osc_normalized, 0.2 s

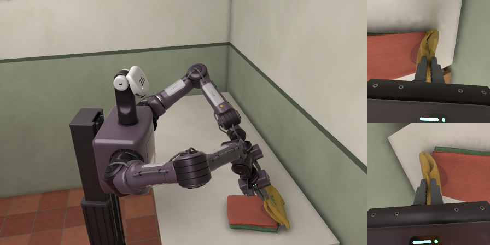R 586 -61 176, 50 14 -86, -87 2 -50, 6. L 582 88 175, 50 -12 -86, 87 6 50, 7. Base. Camera 367 -1083 1087, -8 87 -49, 100 8 -2

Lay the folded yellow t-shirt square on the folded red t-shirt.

[-0.034, -0.002, -0.019, -0.002, -0.016, 0.006, 0.88, -0.028, -0.003, -0.021, -0.004, -0.022, -0.001, 0.89, 0.000, 0.000, 0.000]
